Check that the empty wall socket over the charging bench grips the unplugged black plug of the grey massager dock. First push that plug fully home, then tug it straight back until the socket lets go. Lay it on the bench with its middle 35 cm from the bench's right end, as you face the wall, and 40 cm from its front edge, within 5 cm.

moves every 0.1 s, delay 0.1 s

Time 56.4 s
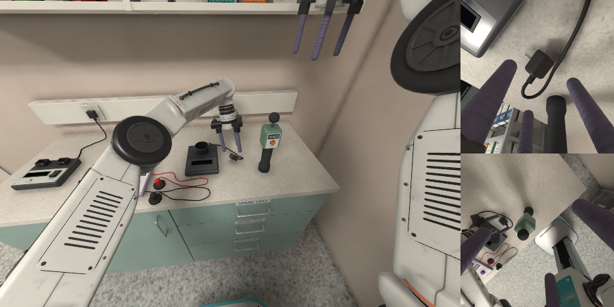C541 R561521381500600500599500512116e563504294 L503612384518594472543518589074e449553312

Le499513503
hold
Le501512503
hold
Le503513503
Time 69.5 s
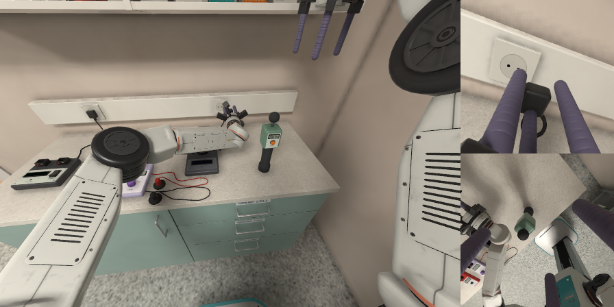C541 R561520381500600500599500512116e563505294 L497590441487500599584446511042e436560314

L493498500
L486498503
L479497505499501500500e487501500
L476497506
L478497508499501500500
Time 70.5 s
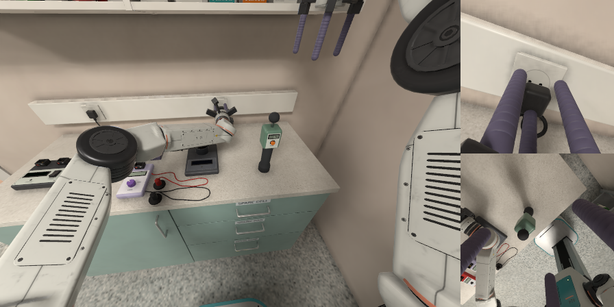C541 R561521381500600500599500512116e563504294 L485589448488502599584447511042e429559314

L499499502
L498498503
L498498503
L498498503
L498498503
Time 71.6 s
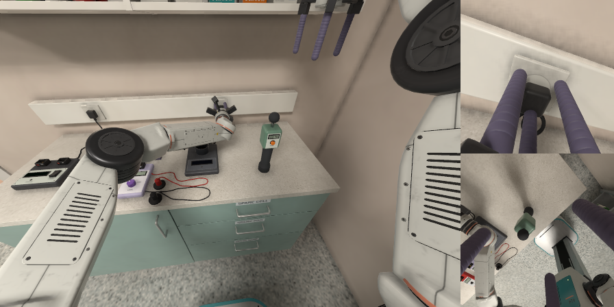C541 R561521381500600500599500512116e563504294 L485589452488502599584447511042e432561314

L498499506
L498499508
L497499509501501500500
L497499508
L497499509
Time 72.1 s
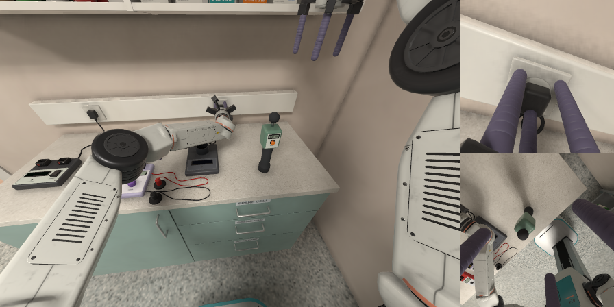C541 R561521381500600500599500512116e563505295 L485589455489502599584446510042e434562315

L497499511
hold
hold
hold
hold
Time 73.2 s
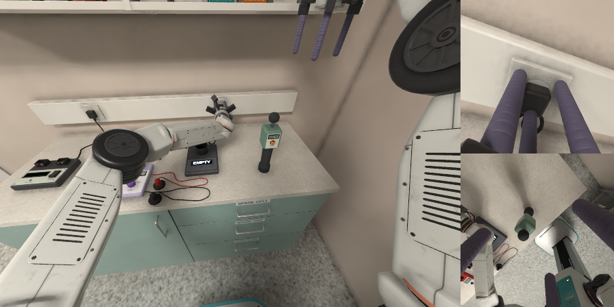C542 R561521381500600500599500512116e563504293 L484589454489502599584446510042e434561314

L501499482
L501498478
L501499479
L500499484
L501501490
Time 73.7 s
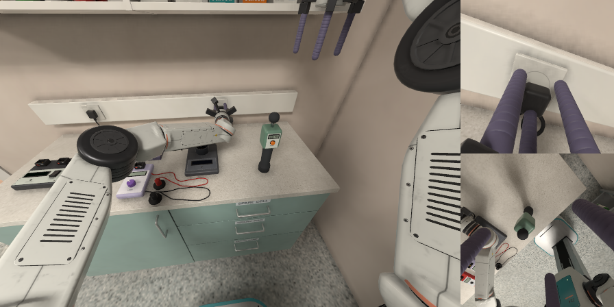C541 R561520381500600500599500512116e563504294 L485589447489502599584447510042e428558314

L501500494
hold
R499499496
hold
hold
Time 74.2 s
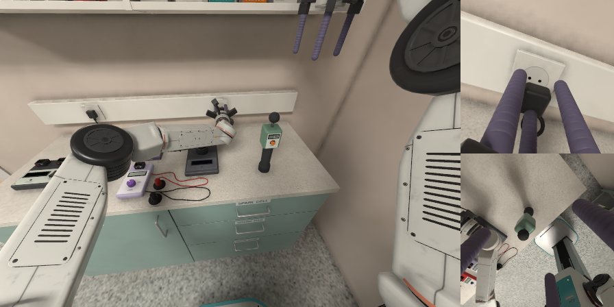C541 R561521381500600500599500512116e563504294 L486589444489502599584447510042e427558313

hold
hold
L502501498497500500500
L506503497493502500500
L509504497490503500500
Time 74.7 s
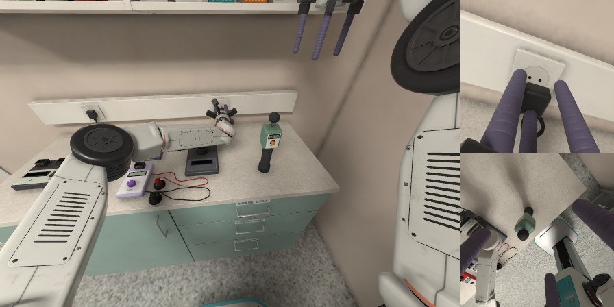C541 R561521381500600500599500512116e563504294 L487590444490505599584447511042e428556313

L511506497487504500500e504495499
R499500498 L514508496485504501500
L515509495484505501500
L516508495483505500500
L515510494483505500500
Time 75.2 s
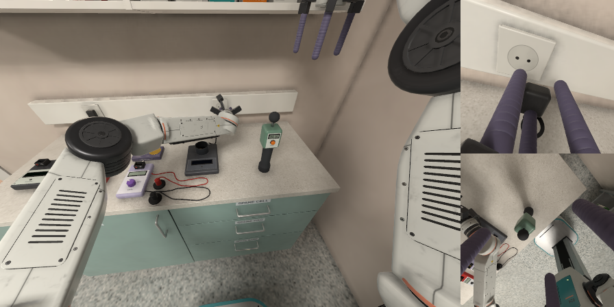C541 R561520381500600500599500512116e563505294 L494594443497531595586452518042e431551312

L515512493483505500500
L515514494483505500500
L515517494483505501500
L516520493483505501500
L516522493484505500500
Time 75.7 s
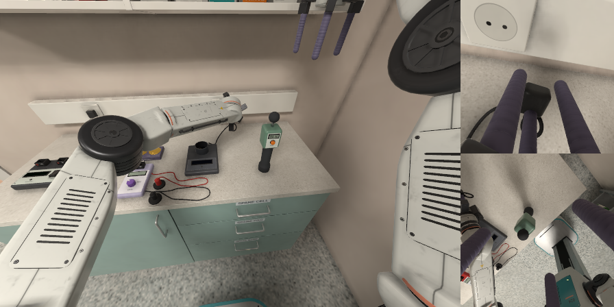C541 R561520381500600500599500512116e563505295 L503603441505560580588459525042e440555313

L515522493484505500500
L512523493486505500500
L510524493488504500500
L506524495493502500500
L502522496
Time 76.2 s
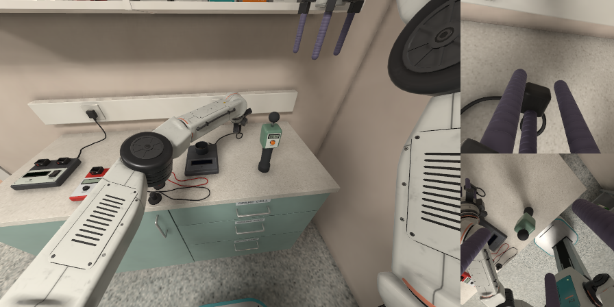C541 R561520381500600500599500512116e563505294 L511617438512579561590466527042e454567314

L498515497500500500500
L497508497
L498504497
L498502497500500501500
hold
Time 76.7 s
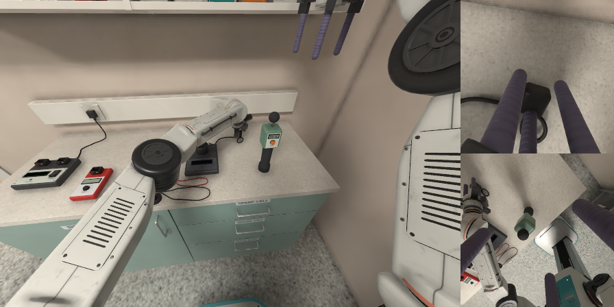C541 R561520381500600500599500512116e563505295 L511622438512579560590466527042e455569314

L498502498
hold
hold
L499499497
hold
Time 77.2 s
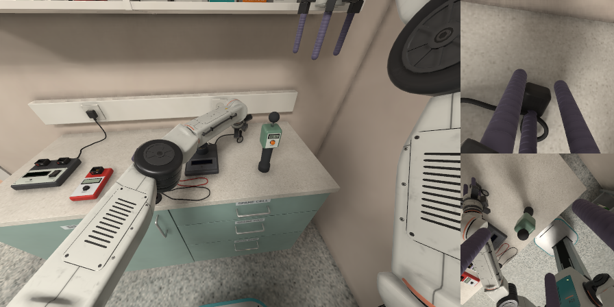C541 R561520381500600500599500512116e563505295 L511623438511579560590467527042e455569314

hold
hold
L499500498500500500512
hold
hold
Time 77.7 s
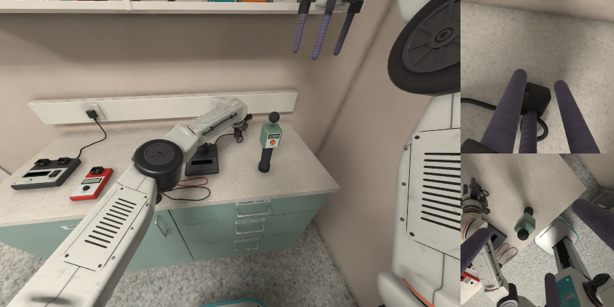C541 R561520381500600500599500512116e563505295 L511622438511580559590467527048e456569314

hold
hold
L498495497
L498490496
L497481495
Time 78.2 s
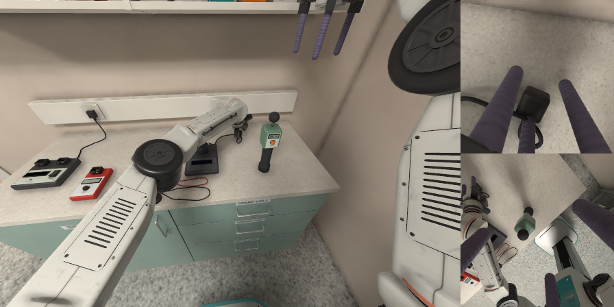C541 R561520381500600500599500512116e563505294 L511621438511579560590467527055e455568314

L497472494500500499531
L492464490
L486462485500500500500
L480462482e467476497
L477463478e464477496
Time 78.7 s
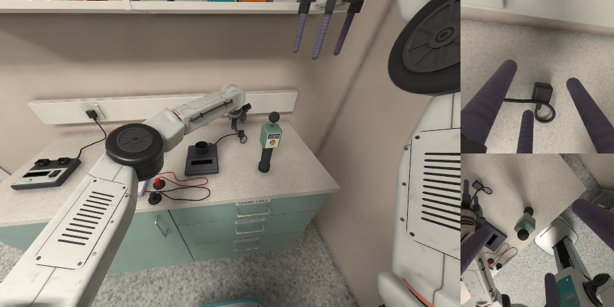C541 R561520381500600500599500512116e563505294 L506603433511579560590466527085e442555313

L475466478e465478493
L478471481e473483493
L484477485
L489484490
L493490493
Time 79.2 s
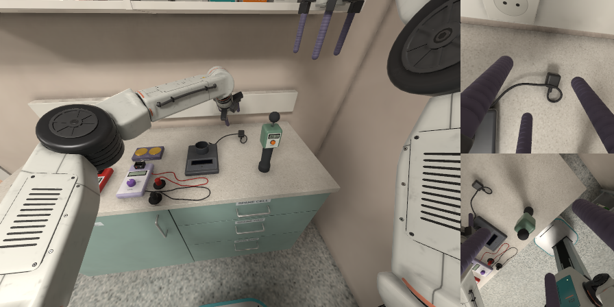C541 R561520381500600500599500512116e563505295 L496589424512579560590466527086e427544309

hold
L498498498
hold
hold
hold
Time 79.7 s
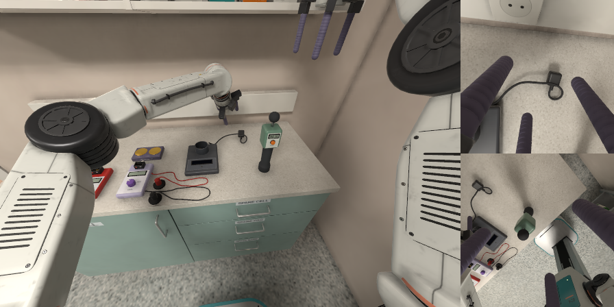C541 R561520381500600500599500512116e563505295 L495588423512579560590466527086e426543308

hold
hold
hold
hold
hold
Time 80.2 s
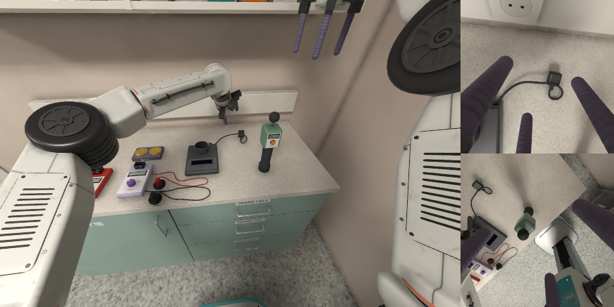C541 R561520381500600500599500512116e563505295 L495588423512579560590466527086e426543308

done
